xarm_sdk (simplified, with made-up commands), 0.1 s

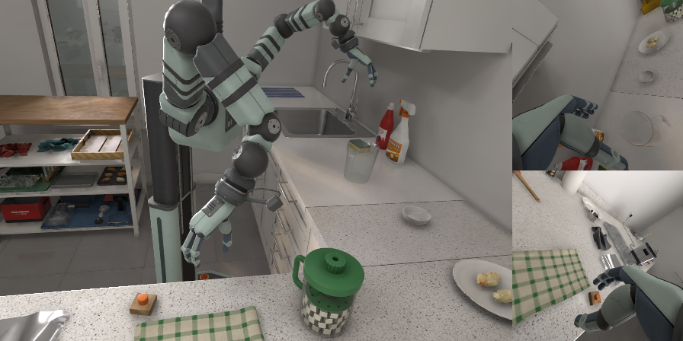R 275 -491 159, 1 0 -100, -58 -82 0, 54, tips 12 6 105, 20 72 105, 5 73 105, -8 34 55. L 485 290 377, 0 0 -100, -100 0 0, 81, tips 13 10 103, 18 -89 104, 3 -89 105, -11 -90 102. Base. Camera 489 -951 604, -25 86 -45, 95 31 6
right.set_servo_cartesian([274.8, -490.9, 158.7, -179.7, -0.6, -35.2])
right.set_gripper_position(573)
right.move_thumb(12.3, 5.6, 104.8)
right.move_index(19.8, 72.2, 105.3)
right.move_middle(4.9, 72.8, 105.1)
right.move_ring(-8.1, 34.1, 55.4)
left.set_servo_cartesian([484.7, 289.6, 376.8, 179.9, -0.1, -90.0])
left.set_gripper_position(850)
left.move_thumb(12.6, 10.3, 103.3)
left.move_index(17.7, -89.0, 104.3)
left.move_middle(3.4, -89.5, 105.3)
left.move_ring(-10.6, -90.1, 102.1)
base.move(0.0, 0.0, 0.0)

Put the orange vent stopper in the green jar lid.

right.set_servo_cartesian([227.2, -504.6, 138.2, -179.9, -0.2, -33.7])
right.set_gripper_position(420)
right.move_thumb(12.3, 14.3, 104.8)
right.move_index(19.8, 66.1, 105.3)
right.move_middle(4.9, 65.1, 105.0)
right.move_ring(-8.1, 34.1, 55.6)
left.set_servo_cartesian([485.2, 289.5, 376.6, 179.9, -0.1, -90.0])
base.move(0.0, 0.1, 0.0)
